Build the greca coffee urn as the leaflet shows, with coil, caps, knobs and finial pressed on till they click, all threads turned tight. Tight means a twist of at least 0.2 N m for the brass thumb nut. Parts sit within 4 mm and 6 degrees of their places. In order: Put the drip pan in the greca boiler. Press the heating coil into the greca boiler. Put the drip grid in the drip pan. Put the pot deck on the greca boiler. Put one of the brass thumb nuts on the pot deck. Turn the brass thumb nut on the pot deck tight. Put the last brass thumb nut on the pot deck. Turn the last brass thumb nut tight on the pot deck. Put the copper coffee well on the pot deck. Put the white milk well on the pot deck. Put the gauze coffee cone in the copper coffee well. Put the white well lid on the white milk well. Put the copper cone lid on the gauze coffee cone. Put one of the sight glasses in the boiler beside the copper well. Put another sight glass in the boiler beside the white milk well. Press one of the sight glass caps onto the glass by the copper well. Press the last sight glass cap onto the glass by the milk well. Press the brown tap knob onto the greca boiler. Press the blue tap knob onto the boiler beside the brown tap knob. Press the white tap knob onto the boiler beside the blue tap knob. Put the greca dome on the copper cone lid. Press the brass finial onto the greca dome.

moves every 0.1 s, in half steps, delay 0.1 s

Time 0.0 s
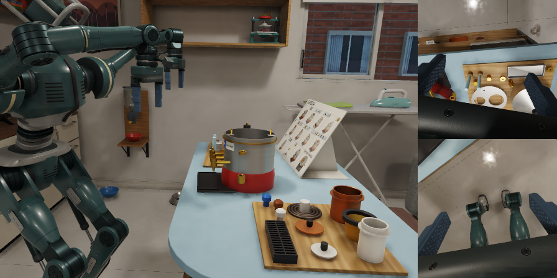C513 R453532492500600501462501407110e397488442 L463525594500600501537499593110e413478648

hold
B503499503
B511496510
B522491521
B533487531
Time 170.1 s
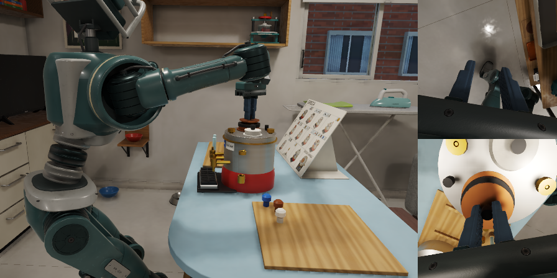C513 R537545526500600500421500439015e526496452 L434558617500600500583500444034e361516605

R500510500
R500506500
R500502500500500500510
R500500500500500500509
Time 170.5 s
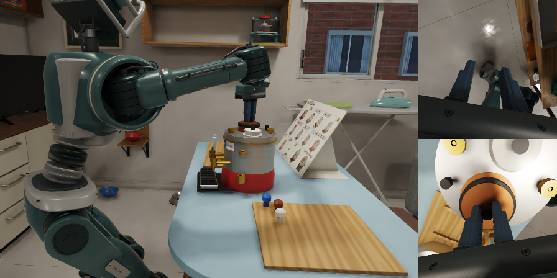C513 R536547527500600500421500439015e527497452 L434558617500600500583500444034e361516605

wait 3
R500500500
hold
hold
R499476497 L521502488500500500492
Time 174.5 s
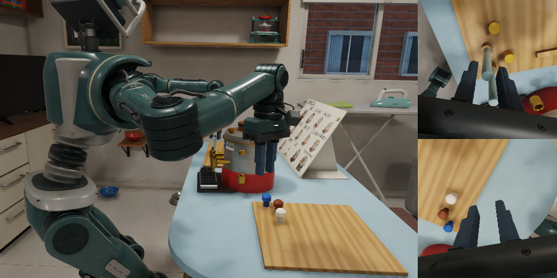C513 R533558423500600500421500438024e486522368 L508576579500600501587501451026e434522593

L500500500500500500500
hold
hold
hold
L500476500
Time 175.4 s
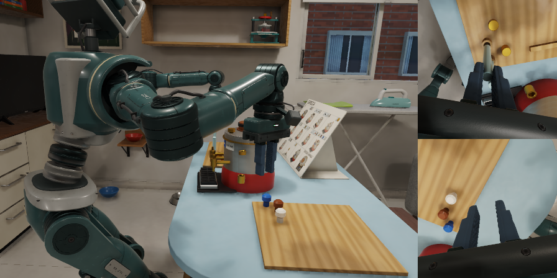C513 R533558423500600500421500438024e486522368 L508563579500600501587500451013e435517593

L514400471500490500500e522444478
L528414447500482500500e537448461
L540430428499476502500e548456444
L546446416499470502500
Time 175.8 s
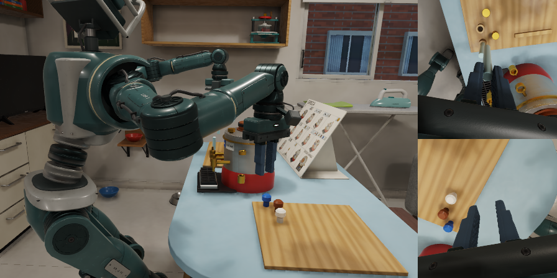C513 R533559423500600500421500438024e486522368 L512543570500600501592500460013e440506588

L547456410500468500500
L548464408500470500500
L546472416500472500500
L531496442500482500500
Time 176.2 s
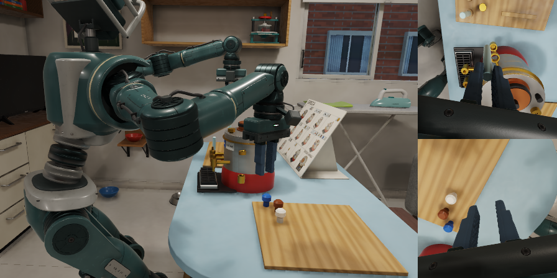C513 R533558423500600500421500438024e486522368 L523533551499600500598501482013e452499572

L516520472501492498500
L506522492
hold
L501500498500500500500
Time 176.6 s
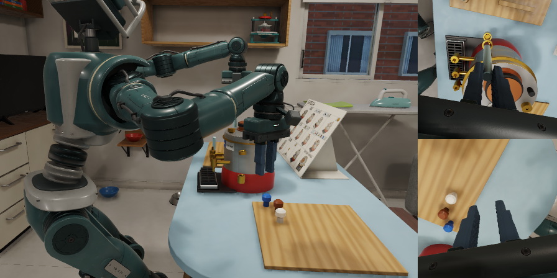C513 R533558423500600500421500438024e486522368 L526536545500600501599500489013e456500564

L500500500
L500502500
L500512500
L500522500
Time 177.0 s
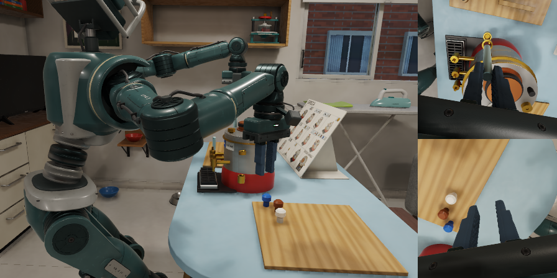C513 R533558423500600500421500438024e486522368 L526536545500600501599500489013e456500564

L500526500
L500524500
L500536500e497514510
L500552500e496518513
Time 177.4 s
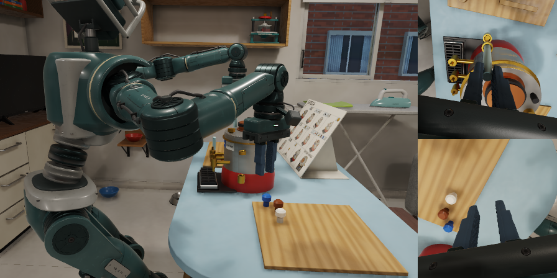C513 R533558423500600500421500438024e486522368 L526542545500600501599500489013e456503565

L500566500e495532515
L500568500
L500558500
L500544500
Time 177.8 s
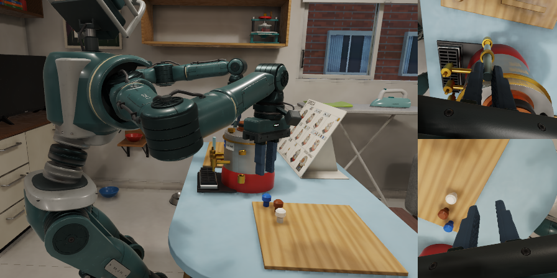C513 R533558423500600500421500438024e486522368 L526555545500600501599500489013e456509568

L500532500
L500524500
L500518500
L500514500
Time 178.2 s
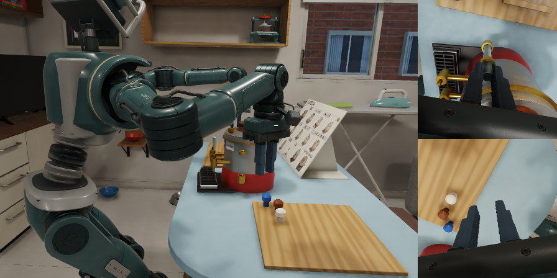C513 R533558423500600500421500438024e486522368 L526562545500600501599500488013e456513568

L500510500
L500504500500500500509
hold
hold
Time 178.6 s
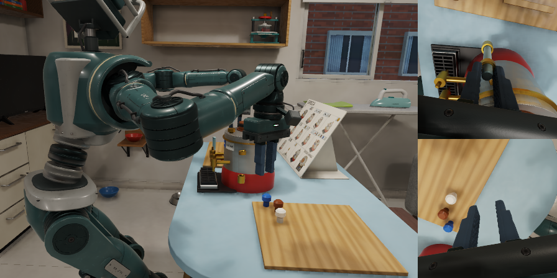C513 R533558423500600500421500438024e485522368 L526564545500600501599500488021e456514569

hold
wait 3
L497472501
L487446507500500500504
L449456526
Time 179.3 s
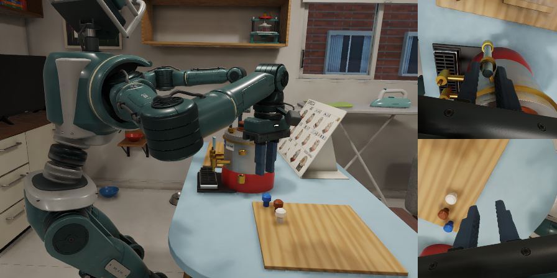C513 R533559423500600500421500438024e486522368 L526560545500600501599500488022e455514569

L410484547500498500500e431494598
L388500558500496500500e414502607
L383506560e402508599
L384508558499498502500e397512585
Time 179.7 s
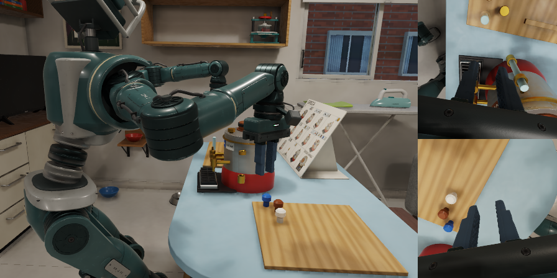C513 R533558423500600500421500438024e486522368 L506556555501600502600499490026e443511586

L386510559499496502500e395512573
L385510561e391512562
L383510560499498502500e382510553
L387510558496498503500e378510542
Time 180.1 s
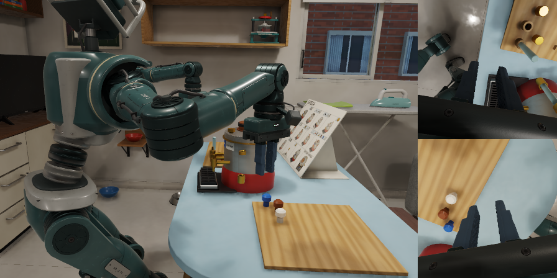C513 R533558423500600500421500438024e486522368 L482558568501600501600499492026e419514602

L390510555e378508531
L411508545499498502500
L437506533
L467502517
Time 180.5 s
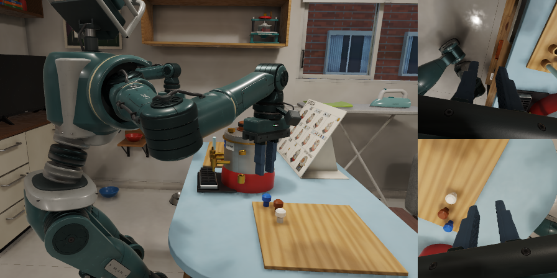C513 R533558423500600500421500438024e485522368 L460560578500600500600500494026e395515609

hold
hold
hold
hold
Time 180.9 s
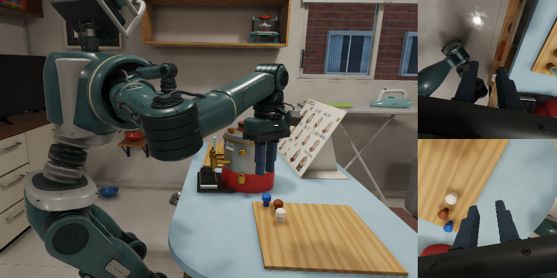C513 R533558423500600500421500438024e485522368 L458560580500600500600500494026e390516609

B500500499
B501503493
B503507481
B505511467
B507515454
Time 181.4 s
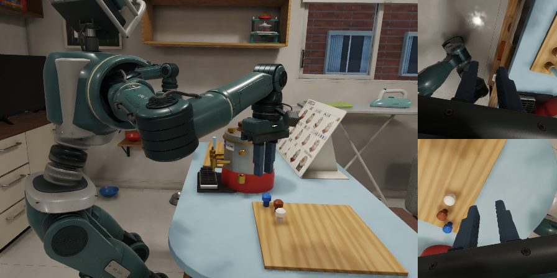C513 R531558421500600500420500440024e482522367 L460560580500600500600500491026e393516611

B508519443
B509522434
B511524429
B512525426
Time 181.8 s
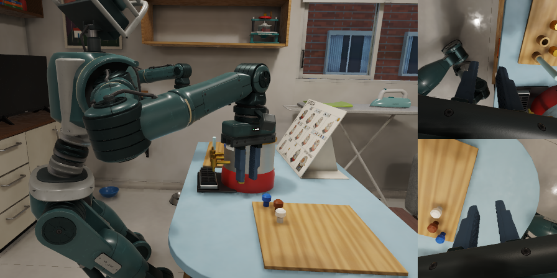C513 R521559412500600500412500452024e462522365 L472560579500600500597500478026e414516620

B511525426
B510523429
B510521434
B509519441
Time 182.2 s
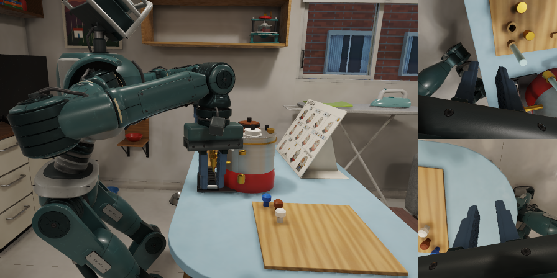C513 R500558400500600500403500475024e434522368 L494560573500600500589500454026e444516628

B507517450
B505513463
B503508477
B502503490
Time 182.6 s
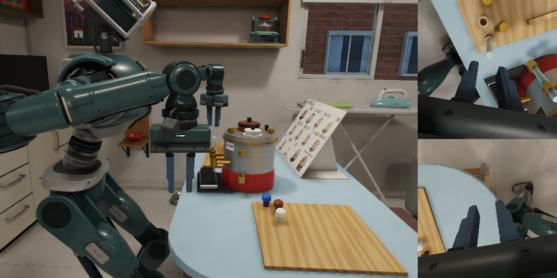C513 R485558395500600500400500490024e415522373 L506560567500600500581500441026e465516629

hold
hold
hold
hold
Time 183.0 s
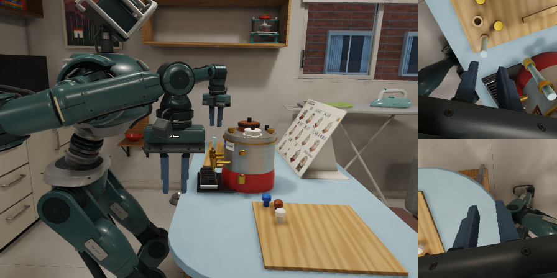C513 R484558394500600500400500492024e414522374 L508560566500600500580500440026e468516628

hold
L497516505
L496532509501498498500
L496536509
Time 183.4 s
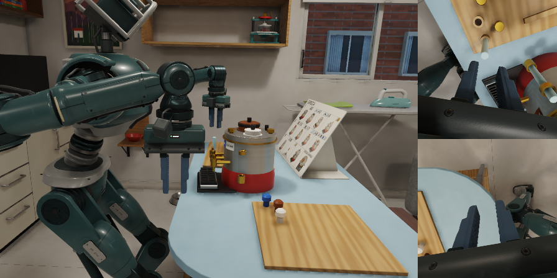C513 R484559394500600500400500492024e414522374 L507562567500600500580500440026e467516629

L496530503
L497520501
hold
hold
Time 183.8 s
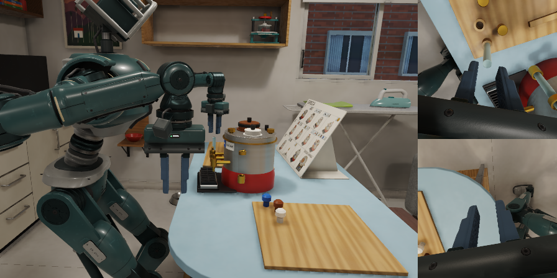C513 R484558394500600500400500492024e414522374 L507568568500600500580500440026e465519630

hold
L502516501502500501500
L502534501
L501540498
L500534500
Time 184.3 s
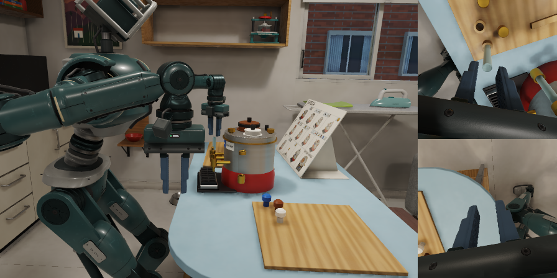C513 R484558394500600500400500492024e414522374 L507571568500600501580501440026e466520630

L500520500
L500508500
hold
hold
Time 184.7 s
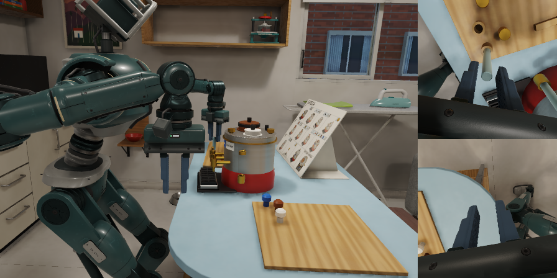C513 R484558394500600500400500492024e414522374 L507576568500600501580501440026e465522630

L500500500500500500484
hold
hold
hold
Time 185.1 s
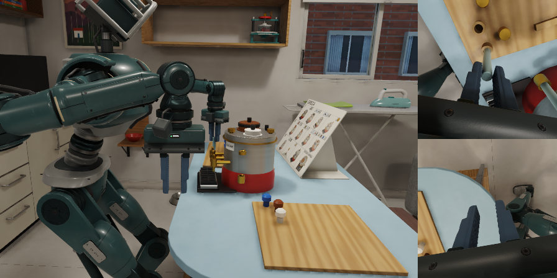C513 R484558394500600500400500492024e414522374 L507576568500600501580501440014e465522630

hold
hold
L500472500
L502440496
L504410482
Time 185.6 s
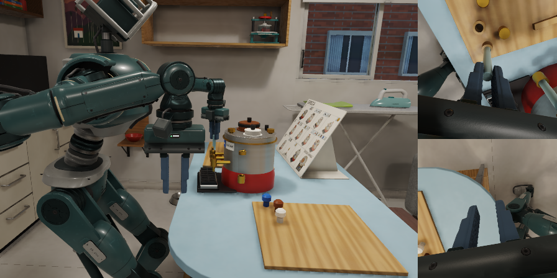C513 R484558394500600500400500492024e414522374 L507574568500600501580501440013e466521630

Re500502500 L509392469e534454477
L512384459
L513384451
L515396438e546430447
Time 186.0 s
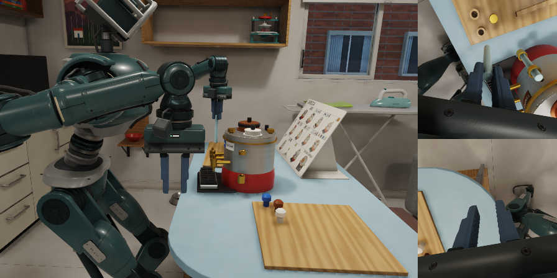C513 R484558394500600500400500492024e414522374 L509549561500600501580500440013e472512625

L519406422e544408435
L524424407e545420422
L527440395e543428410
L531456388e542442398
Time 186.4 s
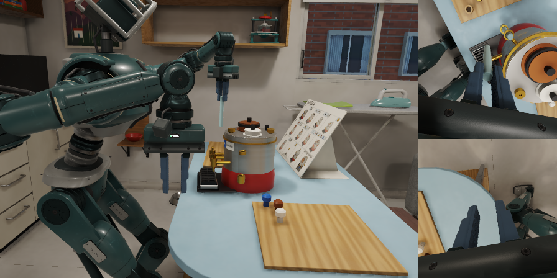C513 R484558394500600500400500492024e414522374 L514530543500600502580501440013e482496611

L531466384e538460392
L532472382e535472385
L532476382e527480384
L532484382e518486377
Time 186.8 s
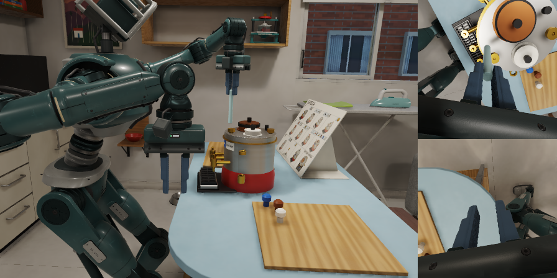C513 R484558394500600500400500492024e414522374 L520522518500600502580501441013e491486587

L530498385e510496377
L527534402e509518402
L521568421e511534428
L514574453
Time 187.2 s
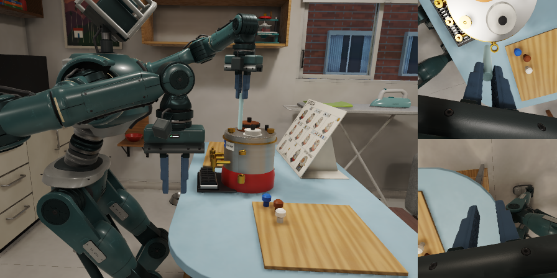C513 R484558394500600500400500492024e414522374 L526525494500600502580501440013e494485561

L509562478
L504534491
hold
hold
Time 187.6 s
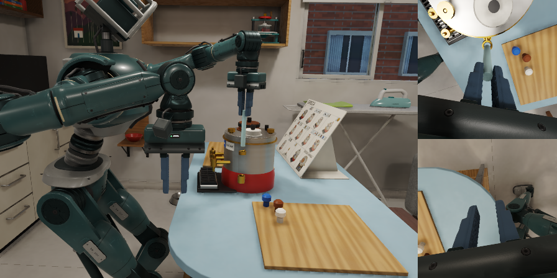C513 R484558394500600500400500492024e414522374 L528536489500600502580501440013e496491555

hold
L500514500
L500526500
L499526502
L499524502
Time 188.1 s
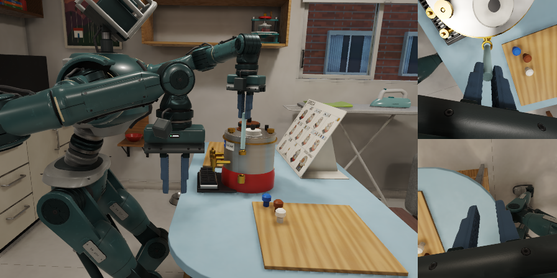C513 R484558394500600500400500492024e414522374 L528538489500600501580500440013e496493556

L500536500
L500552500e505520507
L502564501e505524507
L500568500
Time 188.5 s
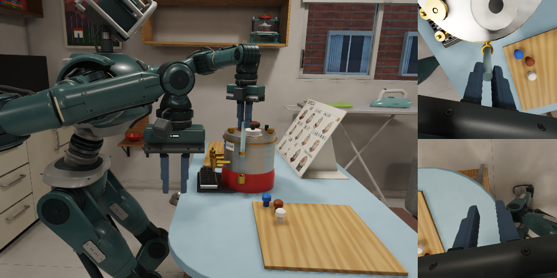C513 R484558394500600500400500492024e414522374 L528546489500600502580500440013e497497557

L500558500
L500546500
L500532500
L500522500
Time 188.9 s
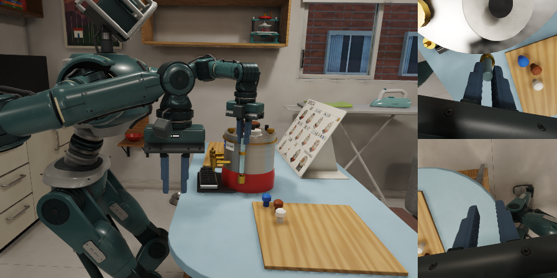C513 R484558394500600500400500492024e414522374 L528558489500600501580501440013e499503558

L500518500
L500516500
hold
L500502500500500500509
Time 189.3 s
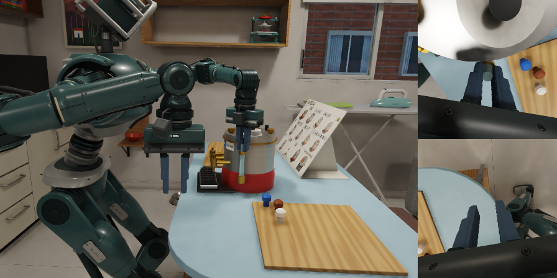C513 R484558394500600500400500492024e414522374 L528564489500600502580501440013e499505558

hold
hold
hold
hold
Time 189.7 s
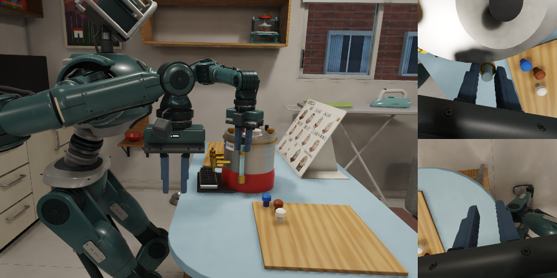C513 R484558394500600500400500492024e414522374 L528564490500600502580501440022e499505558

hold
L499474502
L499446506
L497420523e493454523
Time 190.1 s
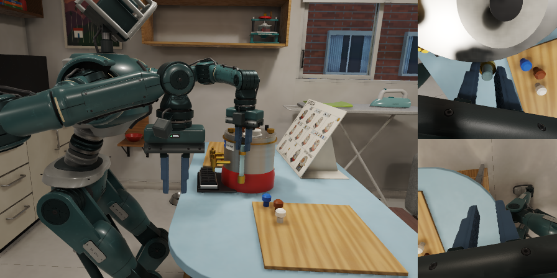C513 R484559394500600500400500492024e414522374 L528562490500600501580501440022e499504558

L495410547500500500510e491446545
L491424576500498500500e489456575
L486452600500496500500
L484480613500496500500
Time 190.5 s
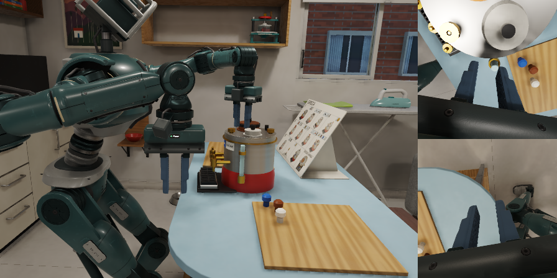C513 R484559394500600500400500492024e414522374 L527545499501600501581500441031e497495568

L484496617500496500500
L484504617499496502500e468504609
L484506617501496503500e460504603
L483506619502494501500e455512600
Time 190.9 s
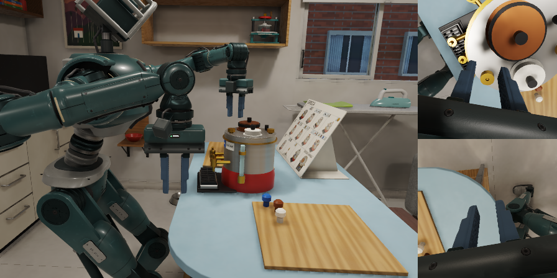C513 R484558394500600500400500492024e414522374 L523542524501600500582499443032e492494592

L484508617502494501500e447514597
L484512617499496502500e441520591
L484518617499496502500e435522586
L485534611502496501500
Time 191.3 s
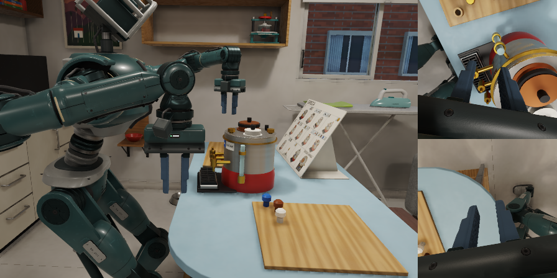C513 R484559394500600500400500492024e414522374 L519544550501600500585500447032e480498614

L485550606502496501500
L488570592502496501500
L490586578502496501500
L493600559
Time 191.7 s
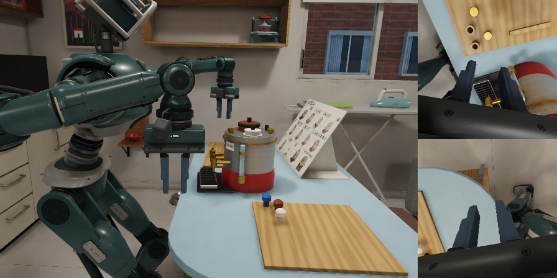C513 R484558394500600500400500492024e414522374 L516555572500600500586500449032e467505628

L492608547500498500500e470532521
L495608542
L495604538501498498500
L496582527
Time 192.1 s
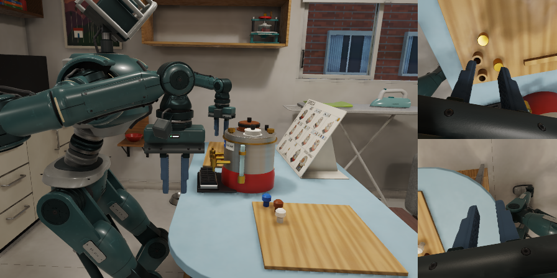C513 R484559394500600500400500492024e414522374 L514577584499600500587501450032e459513633

L497558519
L500528509
hold
hold
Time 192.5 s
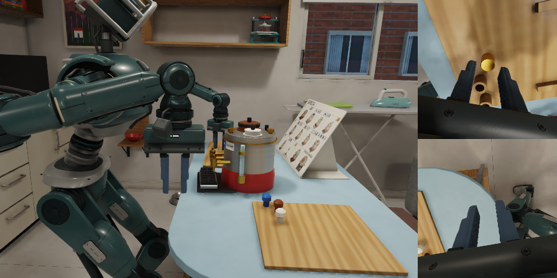C513 R484558394500600500400500492024e414522374 L514591588500600500587500451032e458517634

hold
L500500500
L501510498
L499528497
L499540497
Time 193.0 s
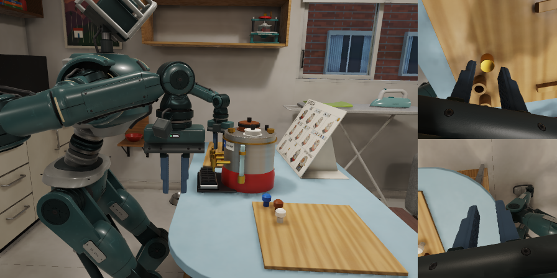C513 R484558394500600500400500492024e414522374 L514592588500600500587500451032e458518634

L500540500
L500530500
L500514500
hold
